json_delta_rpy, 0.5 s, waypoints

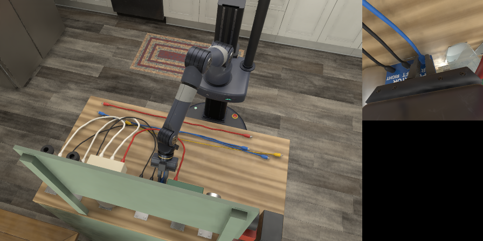R 739 -119 55, 54 0 -84, -1 100 0, 16. Base. Camera 1177 99 1288, -52 -15 -84, -26 97 -1

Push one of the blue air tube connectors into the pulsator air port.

{"arm": {"position": {"x": 16.5, "y": 0.0, "z": 1.1}, "rotation": {"roll": -0.2, "pitch": -0.4, "yaw": 0.0}, "grip": 0.00}}
